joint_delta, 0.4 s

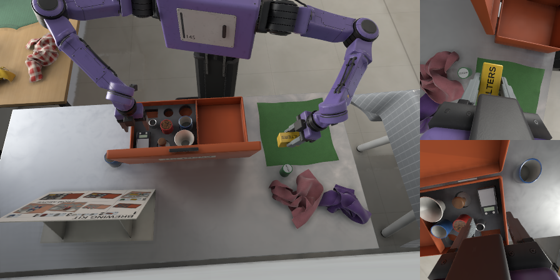R joints 116 58 50 122 -69 -76 66, 436 -221 132, 7 3 -100, 26 -97 -1, 70. L joints 133 106 43 121 -54 -92 -31, 387 360 155, 10 -40 -91, -97 -24 -1, 44. Torso joints 837. Base. Camera 858 155 1111, -39 -8 -92, -18 98 -1

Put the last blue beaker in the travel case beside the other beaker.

R479518503339586456323500 L500499499500499501500497 B500500500
